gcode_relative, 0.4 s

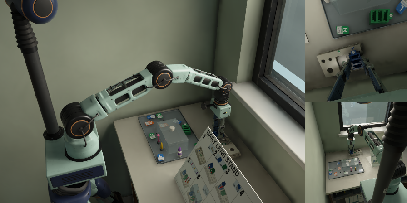R 691 96 56, 0 0 -100, -4 100 0, 37. Base. Camera 63 -978 1110, 22 79 -58, 96 -29 -4

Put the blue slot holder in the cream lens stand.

G91 G1 X0.0 Y0.0 Z-6.7 A0.0 B0.0 C0.0 S31.4
